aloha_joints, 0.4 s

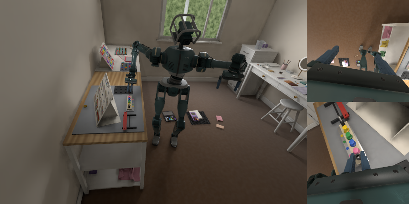R joints 83 140 -127 139 -134 21 18, 209 -434 104, 64 -1 -77, -2 -100 0, 17. L joints 109 52 -80 83 99 -115 34, 478 327 400, 0 0 -100, 0 -100 0, 110. Torso joints 414. Base. Camera 1451 -95 906, -81 -6 -59, -13 99 7
[1.894, 0.913, -1.403, 1.454, 1.733, -2.011, 0.594, 1.00, 1.444, 2.445, -2.220, 2.432, -2.335, 0.361, 0.310, 0.15, 0.414, 0.000, 0.000, 0.000]

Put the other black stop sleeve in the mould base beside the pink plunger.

[1.894, 0.908, -1.404, 1.450, 1.732, -2.011, 0.595, 1.00, 1.563, 2.432, -2.361, 2.363, -2.418, 0.363, 0.306, 0.10, 0.414, 0.000, 0.000, 0.000]
